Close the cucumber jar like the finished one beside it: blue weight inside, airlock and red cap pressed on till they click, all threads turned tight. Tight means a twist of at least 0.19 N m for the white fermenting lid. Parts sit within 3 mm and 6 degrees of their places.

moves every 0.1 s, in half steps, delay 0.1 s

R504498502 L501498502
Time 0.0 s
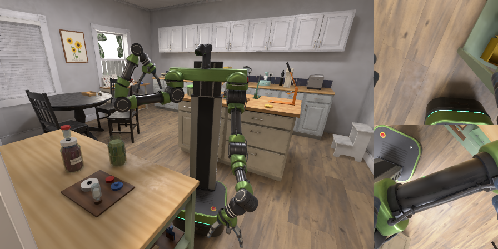C520 R437546550499600496403498474126t500425646i512574647m488574647e394570533 L544699399497599490403500525126t500575645i512426647m488426647e574629485

R504496502 L501496502
R502492503e504496495 L501490502e500488496
R501484502e502488496 L501482502e501480497
R501474502e502478496 L502474503e501470497
R504466502e504470495 L502466503e501462497
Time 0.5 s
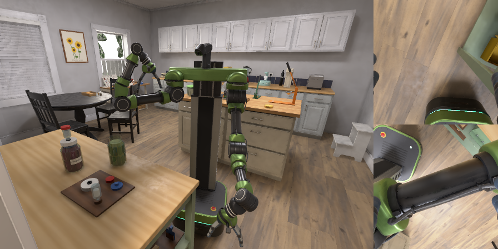C520 R437545550499600497403498474126t500425646i512574647m488574647e394569533 L543697399498599490403500525126t500575645i512426647m488426647e574628485

R504456502e504460495 L503456501e500452496
R504448502e503452493 L503448501e500448496
R502440503e503444493 L503440501e501448497
R502438503e501442494 L501438502e500450500
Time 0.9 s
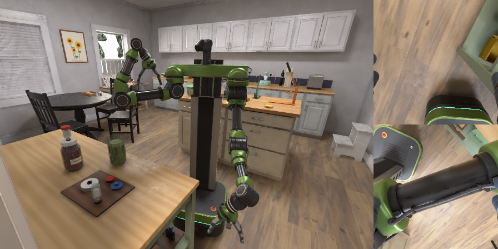C520 R437538550499600496403498474126t500425646i512574647m488574647e394562533 L544690399498599490403500525126t500575645i512426647m488426647e574621485

R502444503e501446494 L501444502e499450498
R503448501e503452493 L501448502e499448498
R503450501e503454493 L501450502e500446496
R503450501e503454493 L501448502e500446496
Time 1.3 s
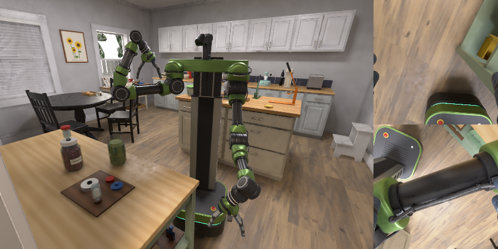C520 R437528550499600496403498474126t500425646i512574647m488574647e394552533 L544681399498599490403500525126t500575645i512426647m488426647e574613485

R502452503e504456495 L501450502e500446496
R502450503e502454496 L501448502e501446497
R502450503e504454495 L502450503e500446496
R504446502e503450493 L501446502e501446497
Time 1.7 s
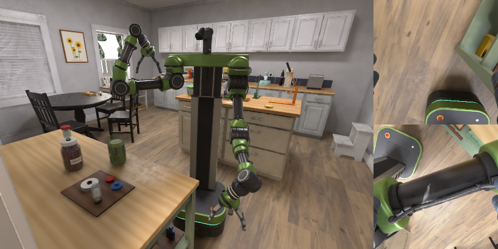C520 R437519550499600496403498474126t500425646i512574647m488574647e394543533 L544672399498599490403500525126t500575645i512426647m488426647e574604485

R504448502e503452493 L501448502e500446496
R504448502e503452493 L503448501e500446496
R504450502e504454495 L503450501e500446496
R502450503e504454495 L504450502e500446496
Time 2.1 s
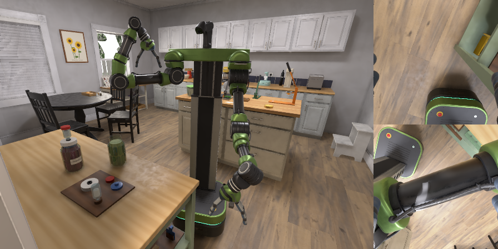C520 R437511550499600496403498474126t500425646i512574647m488574647e394534533 L543663399498599490403500525126t500575645i512426647m488426647e574595485

R502452503e504454495 L502450503e500446496
R502448503e504452495 L502446503e501446497
R504448502e503452493 L501448502e500444496
R503448501e505452492 L501448502e500444496
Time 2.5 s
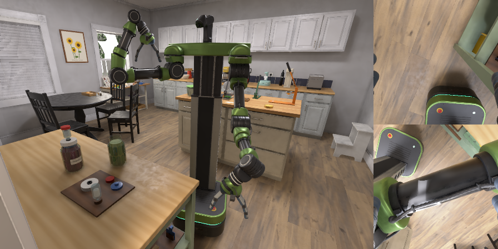C520 R437502550499600496403498474126t500425646i512574647m488574647e394526533 L544654399498599490403500525126t500575645i512426647m488426647e574587486

R503450501e505454492 L501450502e500444496
R503448501e503452493 L501446502e500446496
R504448502e504452495 L501448502e500446496
R502450503e504452495 L501450502e500446496
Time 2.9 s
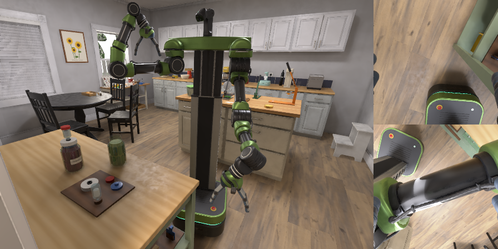C520 R437493550499600496403498474126t500425646i512574647m488574647e394517533 L544646399498599490403500525126t500575645i512426647m488426647e574578485

R502450503e504452495 L502450503e500446496
R502448503e504452495 L504448502e500446496
R504450502e503454493 L504450502e500444496
R504448502e503452493 L503448501e500444496
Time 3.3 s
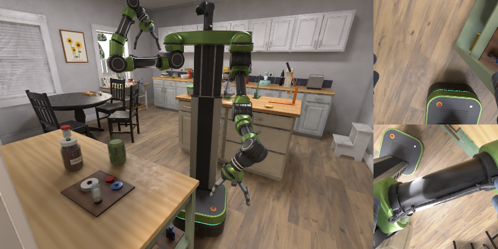C520 R437484550499600496403498474126t500425646i512574647m488574647e394508533 L543637399498599490403500525126t500575645i512426647m488426647e574569486

R504450502e503452493 L501448502e500446496
R504450502e503454493 L501448502e500446496
R504452502e504454495 L502450503e500446496
R502450503e504454495 L502450503e500444496
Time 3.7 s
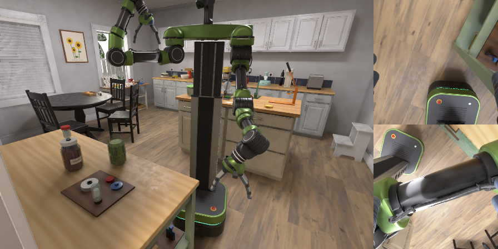C520 R437476550499600496403498474126t500425646i512574647m488574647e394500533 L544628399498599490403500525126t500575645i512426647m488426647e574561485

R502448503e504452495 L502448503e500444496
R502446503e504450495 L501448502e500444496
R504450502e503454493 L501450502e498444494
R504458502e505460492 L503456501e498444494
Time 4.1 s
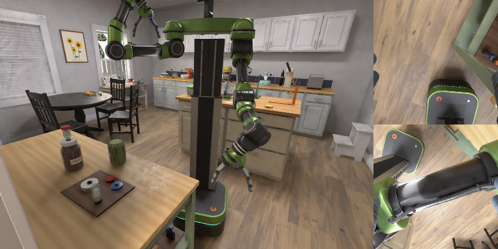C520 R437467550499600496403498474126t500425646i512574647m488574647e394491533 L543620399498599490403500525126t500575645i512426647m488426647e574552486

R504466502e506470494 L504464502e500448493
R504476502 L504474502e498460494
R504484502 Le500476496
hold
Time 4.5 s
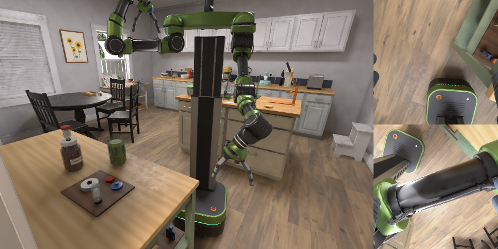C520 R437461550499600496403498474126t500425646i512574647m488574647e394485533 L544613399498599490403500525126t500575645i512426647m488426647e574543485

hold
L501496502
hold
hold
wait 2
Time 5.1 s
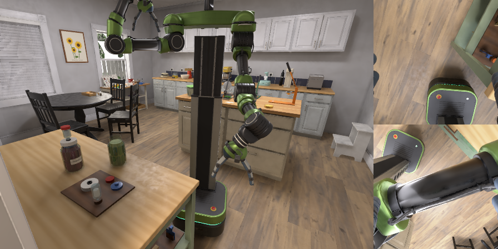C520 R437460550499600496403498474126t500425646i512574647m488574647e394484533 L543612399498599490403500525126t500575645i512426647m488426647e574543485

R503500501501500497500
R502504499501498494500
R502506496503498493500
R501508494504498491500
R503510493504496488500
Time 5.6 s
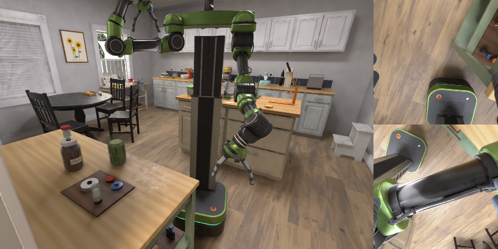C520 R437461549502600498404501474126t500425646i512574647m488574647e394486533 L543612399498599490403500525126t500575645i512426647m488426647e574543485

R502512492505496485500
R502516489504496483500
R503518486505496482500
R503520486506494480500
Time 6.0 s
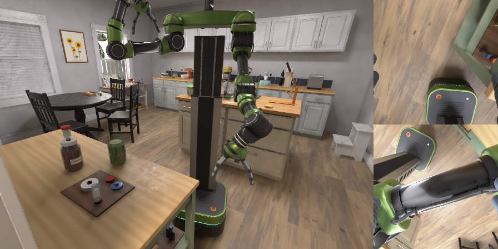C520 R437464547511599500405511472126t500425646i512574647m488574647e396492532 L543612399498599490403500525126t500575645i512426647m488426647e574543485

R504524483509494477500
R504526483510494475500
R504530481511494472500
R506532480509494470500
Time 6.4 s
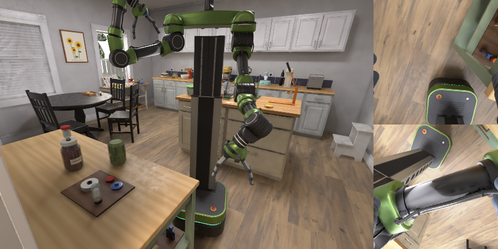C520 R437468544525597507408526469126t500425646i512574647m488574647e399502531 L543612399498599490403500525126t500575645i512426647m488426647e574543485

R508534479511494469500 L502498503
R509536477512494466500
R509540477513494465500
R511544476514494463500
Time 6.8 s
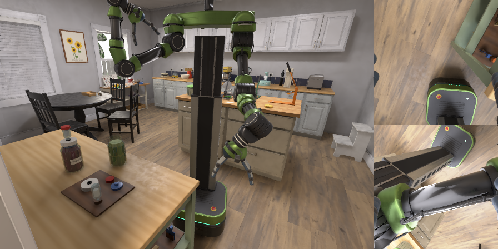C520 R439474540543589514417545469126t500425646i512574647m488574647e405516531 L543612399498599490403500525126t500575645i512426647m488426647e574543485

R513548475516494461500
R517550475517494460500
R520552475517494460500
R521556477519496459500
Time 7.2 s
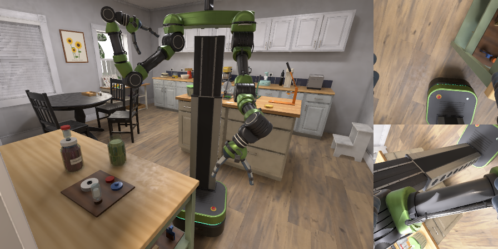C520 R441482535562575525431567471126t500425646i512574647m488574647e415532533 L543612399498599490403500525126t500575645i512426647m488426647e574543485

R524560478521498458500
R526564478522498457500
R529566479524498456500
R534568478526498455500
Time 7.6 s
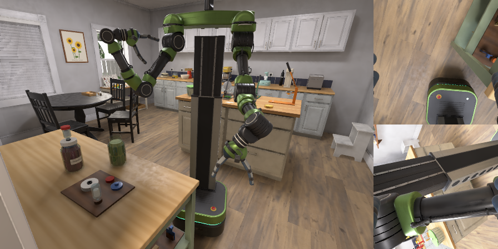C520 R445493531578552535451585480126t500425646i512574647m488574647e428547539 L544612399498599490403500525126t500575645i512426647m488426647e574543485

R538570481528502454500
R542570476531504452500
R544568469538510447500
R545568455544518443500
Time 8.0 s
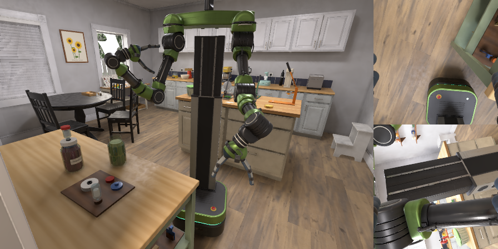C520 R452504527589521541478598497126t500425646i512574647m488574647e445561550 L544612399498599490403500525126t500575645i512426647m488426647e574543485

R544574432553530438500
R543588404563542436500
R541618374577554439500
R543666349593568445500
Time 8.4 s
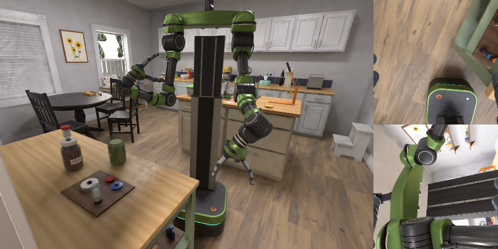C520 R459517513594475523518594530126t500425646i512574647m488574647e464569566 L544612399498599490403500525126t500575645i512426647m488426647e574543485

R555720341606576461500
R575762357609574485500
R599774387604564510500
R618754420590550533500
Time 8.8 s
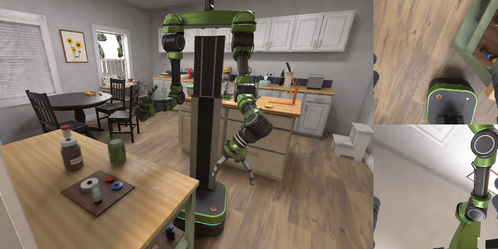C520 R470554485583459462555556561126t500425646i512574647m488574647e480570585 L544612399498599490403500525126t500575645i512426647m488426647e574543485

R622708446572536549500
R615654465553526561500
R601610476538518566500
R588580486528514570500
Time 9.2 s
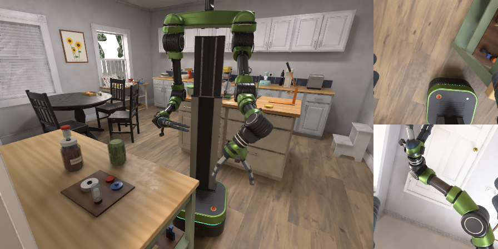C520 R490590475577503436556545570126t500425646i512574647m488574647e484568599 L544612399497599490403500525126t500575645i512426647m488426647e574542485

R579564497522512571500
R569552508519510571500
R557544523517508572500
R549538535515504571500
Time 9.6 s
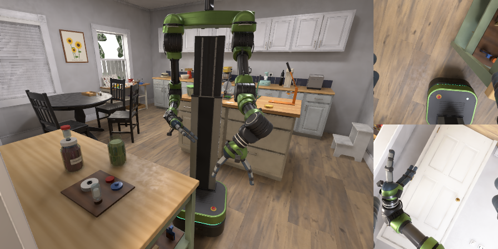C520 R503603474563542435539555573126t500425646i512574647m488574647e477566607 L544612399497599490403500525126t500575645i512426647m488426647e574542485

R537532547516500573500
R529528557515496571500
R520522565516494570500
R511518573516492570500
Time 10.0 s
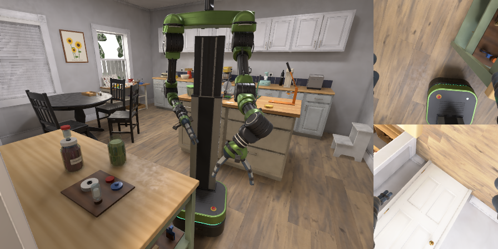C520 R509609482538570440514560579126t500425646i512574647m488574647e468564611 L544612399497599490403500525126t500575645i512426647m488426647e574542485

R504510581516490570500
R496502583516486570500
R487496584517484567500
R482492583516482566500
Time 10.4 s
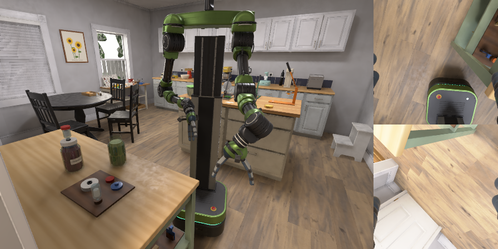C520 R508611496508585448484552584126t500425646i512574647m488574647e456562612 L544612399497599490403500525126t500575645i512426647m488426647e574542485

R477488579515482564500
R475486573514480562500
R475484566512480559500
R477488557509480556500
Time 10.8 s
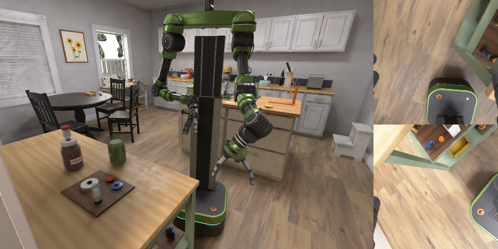C520 R504609509479587455457534584126t500425646i512574647m488574647e445560608 L544612399497599490403500525126t500575645i512426647m488426647e574542485

R481490548506482553500
R485492536501482549500
R489494528496484545500
R494496520492484543500
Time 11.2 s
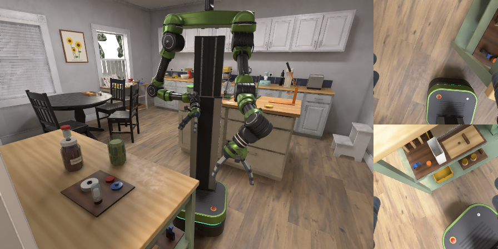C520 R500607517458578453440515579126t500425646i512574647m488574647e439560602 L544612399498599490403500525126t500575645i512426647m488426647e574542485

R499496517490486540500
R503496512487486535500
R506494510486488530500
R510496508484488527500
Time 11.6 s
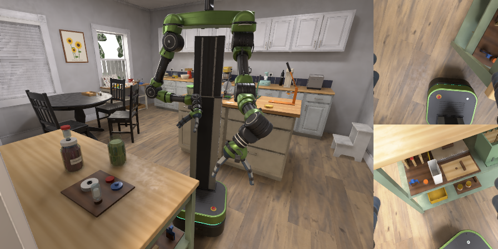C520 R499607519446563444431505572126t500425646i512574647m488574647e437561594 L544612399498599490403500525126t500575645i512426647m488426647e574542485

R513494509485490524500
R513494509485490521500
R512494507486490519500
R512494507488492515500
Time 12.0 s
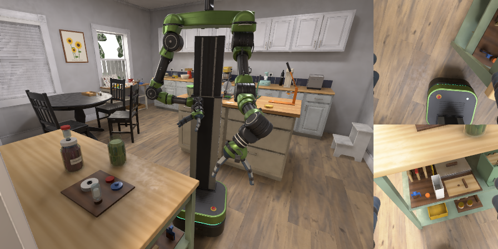C520 R501605520442549435426501567126t500425646i512574647m488574647e438562588 L544612399497599490403500525126t500575645i512426647m488426647e574542485

R510494508489494512500
R509494506489494509500
R508494505491494508500
R506496506494496506500
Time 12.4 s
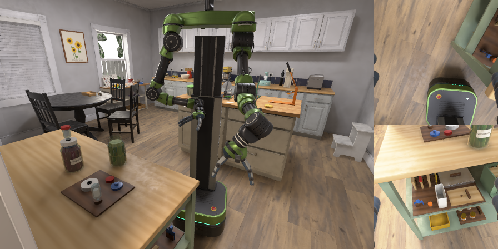C520 R502604521442540429423500564126t500425646i512574647m488574647e438562585 L544612399497599490403500525126t500575645i512426647m488426647e574542485

hold
R502498503
R501498502498500501500
hold
hold
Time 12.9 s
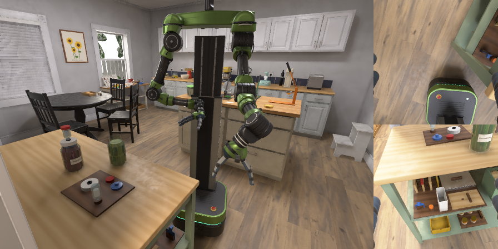C520 R503604521442538428422500563126t500425646i512574647m488574647e439563584 L544612399497599490403500525126t500575645i512426647m488426647e574542485

hold
hold
hold
R500500504
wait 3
B501499499
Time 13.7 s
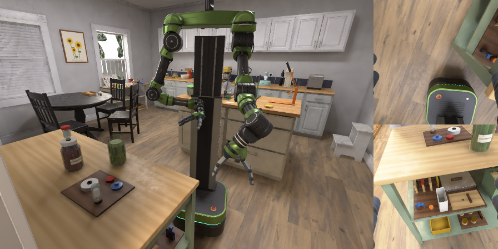C520 R503604521442537428422500563126t500425646i512574647m488574647e439563583 L544612399497599490403500525126t500575645i512426647m488426647e574542485

B507495494
B516488486
B527479477
B535471469
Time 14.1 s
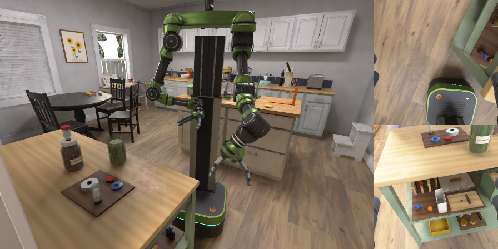C520 R500603520440537429423500564126t500425646i512574647m488574647e436563583 L538612397497599490404500527126t500575645i512426647m488426647e569542482

R488502496 B542466463
B547462459
B550459456
B550459455
